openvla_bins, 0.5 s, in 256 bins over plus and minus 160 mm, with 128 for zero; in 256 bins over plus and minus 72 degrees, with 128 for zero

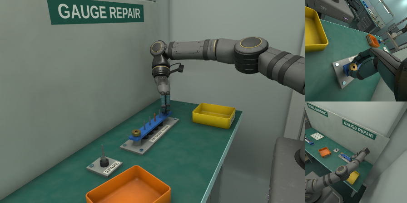R 45 26 762, 3 94 34, -3 34 -94, 20, tips 12 22 104, 20 55 105, 5 54 105. Base. Camera 1142, -3 -94 -35

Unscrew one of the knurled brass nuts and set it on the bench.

128 128 128 131 210 158 93 128 122 129 128 134 129 128 132 129 128 128 128
